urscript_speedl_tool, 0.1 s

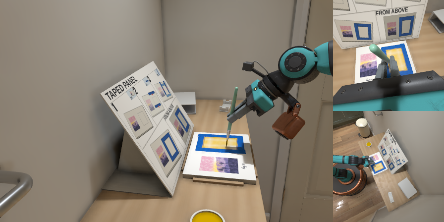R 180 284 665, -67 70 26, 23 -14 96, 10. Camera 409, -2 36 93, 100 6 0

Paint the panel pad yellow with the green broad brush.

speedl(in_tool([-0.013, 0.090, 0.009, 0.00, 0.00, 0.00]), a=5)
rq_move(255)
